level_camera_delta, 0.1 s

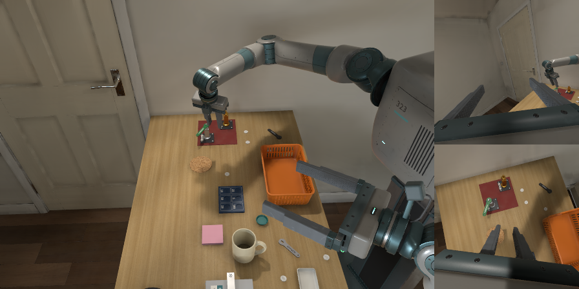R -40 847 1054, 8 95 29, 92 4 -39, 36. L 116 487 408, -81 7 58, 58 11 80, 128. Base. Camera 1060, -2 67 74, 100 4 0

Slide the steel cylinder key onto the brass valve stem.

R538494434497490501500 L500500500 B500500500
